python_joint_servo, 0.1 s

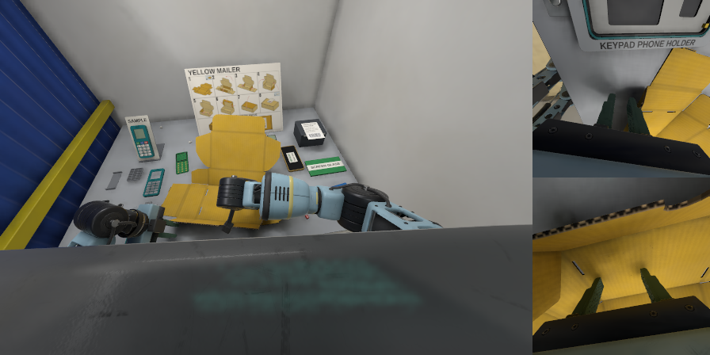R joints 60 2 -83 91 30 -95 91, 400 58 871, 37 -5 -93, 14 99 0, 66. L joints -2 29 3 128 -136 97 103, 313 285 880, 22 -29 -93, 96 -10 26, 22. Torso joints 518. Base. Camera 84 -4 1435, 61 -3 -79, -5 -100 0
right.servo_j([1.041, 0.042, -1.454, 1.584, 0.530, -1.656, 1.583])
right.gripper.move(0.066)
left.servo_j([-0.039, 0.498, 0.048, 2.235, -2.372, 1.700, 1.790])
left.gripper.move(0.022)
torso.move(0.518)
base.move(0.000, 0.000, 0.000)

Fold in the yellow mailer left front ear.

right.servo_j([1.034, 0.041, -1.459, 1.573, 0.523, -1.645, 1.581])
